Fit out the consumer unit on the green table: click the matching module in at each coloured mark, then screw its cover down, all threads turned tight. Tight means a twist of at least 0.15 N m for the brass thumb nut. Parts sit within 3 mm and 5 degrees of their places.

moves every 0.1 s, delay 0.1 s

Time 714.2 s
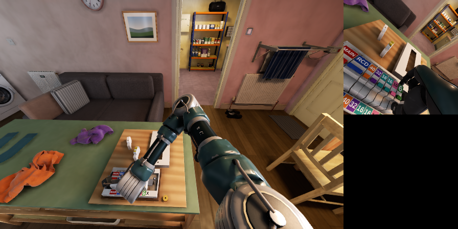C539 R467650312504600500504499600028t515517624i515575626m506545563r490543556l478542551e516567340

R490473513500498501500m500498507r500498506l501498505
R483474526500497502500m500499507r500499504l501499504
R476482537500495502500m500500506r500499507l501499506e515479502
R471490544500494502500r500499505e511484501
R469496547500494502500m500500502l501499503e506491500
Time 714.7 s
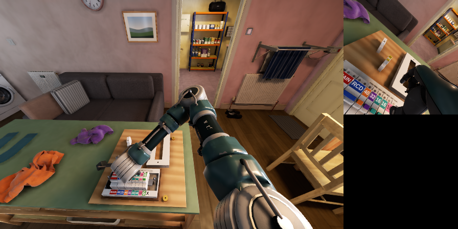C539 R459639324502600500499500600039t515509624i515583626m506543572r490541563l479540557e521559341

R469499547500494502500m500500501l500500502e503496500
R469499547500494503500m500500501r500500501l500500501e501498500
R469499546500494503500e498500500
R469500546500494503500e493502499
R469500546499494503500e490503499
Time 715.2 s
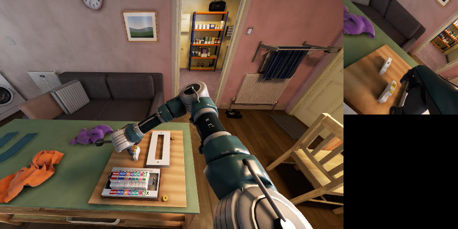C539 R443638348498600499488501599039t515509624i515583626m506543574r490540566l479539559e522555340

R470502545500494503500e488507499
R471503543500494503500e483509498
R475511537500495502500e482512497
R480514530500496502500
R487517518
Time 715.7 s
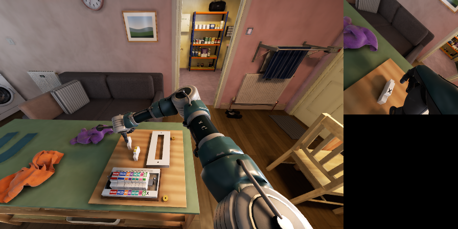C539 R429641370494600497479502598039t515509624i515583626m506543574r490540566l479539559e515558339

R492519507500499501500
R496513501
hold
hold
hold
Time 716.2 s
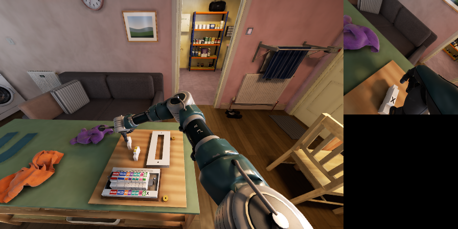C539 R426647374493600496477502597039t515509624i515583626m506543574r490540566l479539559e510563338

hold
hold
R501500498
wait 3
R500507498t501503500i500498500
R500514499t501505500i500496500
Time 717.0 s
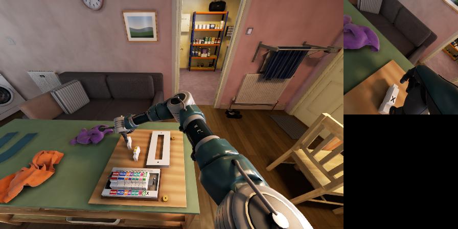C539 R426647374493600496477502597039t515509624i515583626m506543574r490540566l479539559e511563338

R500517499t500505500i500496500
R500514499500500501500t500505500i500495499
R500509498i500495500
R500504498t500504500i500495500
Rt500503500i500496500
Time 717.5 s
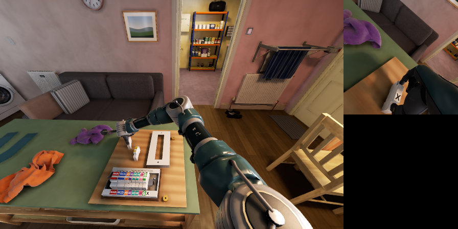C539 R426654374492600496477502597030t515516624i515577625m506543574r490540566l479539559e510568338

R500500499t500504500i500495500
Rt500504500i500495500
Rt500501500i500499500
R500497498t501509499i501491498m500500499r500500499l500500499e496498500
R500488498t501517497i502483496m500500497r500500497l501500497e499492501
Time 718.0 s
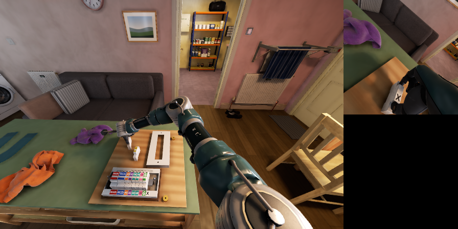C539 R426655374492600496477502597025t515518624i515573626m506543574r490540566l479539559e509568338

R500476498t502523495i503478494e504485502
R500462499m500500497r500500497e507480503
R501454498500499500500t502524494i503477494m500500497r500500497l501500498
R503452494500495500500m500500497l500500498
R507457489500489500500m500500497r500500497l500500498
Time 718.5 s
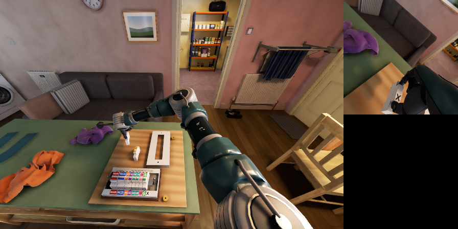C539 R426639374492600496476502597023t515520624i516572625m506543569r490540562l479539556e512560339

R512468482500479500500m500500497r500500497l500500498e531481504
R516480477500470500500e537486503
R519490474500466500500m500500497r500501498l500501498e541491501
R519495473500465500500e537498500
R519497472500465500500e533499499
